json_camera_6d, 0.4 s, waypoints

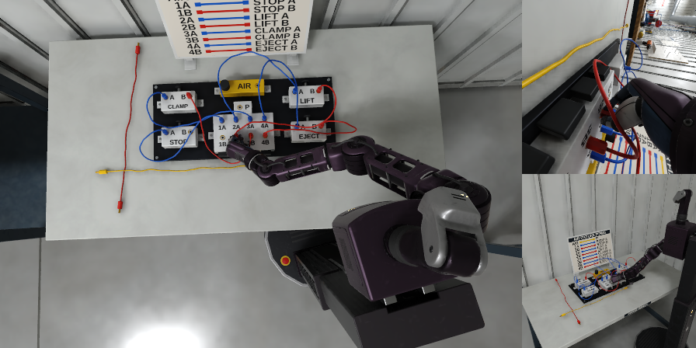R -80 -117 1225, -5 -73 68, -100 5 -2, 2, tips 9 30 104, 14 50 106, 6 38 53, -8 36 47, -18 35 43. Base. Camera 2113, -1 -11 -99
{"arm": {"position": [-0.080, -0.117, 1.225], "rotation": [0.019, 0.685, 0.728, -0.999, 0.046, -0.018], "gripper": 0.002, "thumb": [0.009, 0.030, 0.104], "index": [0.014, 0.050, 0.106], "middle": [0.006, 0.038, 0.053], "ring": [-0.008, 0.036, 0.047], "little": [-0.018, 0.035, 0.043]}, "base": [0.000, 0.000, 0.000]}

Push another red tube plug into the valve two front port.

{"arm": {"position": [-0.080, -0.119, 1.223], "rotation": [0.023, 0.687, 0.726, -0.999, 0.045, -0.011], "gripper": 0.000, "thumb": [0.014, 0.047, 0.097], "index": [0.017, 0.030, 0.098], "middle": [0.006, 0.038, 0.055], "ring": [-0.008, 0.036, 0.048], "little": [-0.018, 0.034, 0.043]}, "base": [0.000, 0.000, 0.000]}
